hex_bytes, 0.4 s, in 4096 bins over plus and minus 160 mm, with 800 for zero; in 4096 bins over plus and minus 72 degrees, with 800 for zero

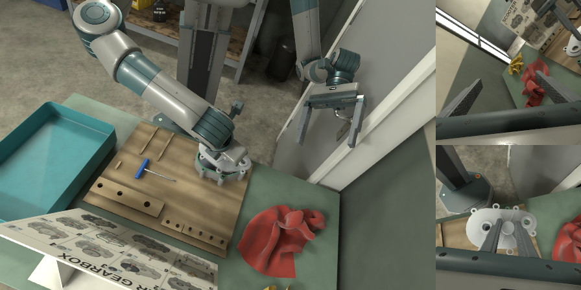R 149 630 441, 33 87 38, 75 0 -66, 32. L 375 489 413, -28 36 -89, -57 68 46, 128. Base. Camera 757, 14 79 59, 98 -18 0

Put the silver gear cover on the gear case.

83F7DA87189C7F46E6FF5800800800800800800000800800800
